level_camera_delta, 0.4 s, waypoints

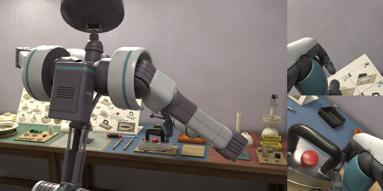R 143 617 1689, 0 100 -1, 20 1 98, 0, tips 24 46 133, 28 70 135, 9 54 87. L -162 334 2026, 11 93 35, -29 37 -88, 5, tips 25 -40 134, 26 -77 136, 9 -54 92. Base. Camera 677, 0 20 98, 100 0 0

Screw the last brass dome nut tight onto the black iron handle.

R498500498501577499500t505527482i506474480m500500494 L500500501499501499499t500501500i500500500m500500499 B500500500
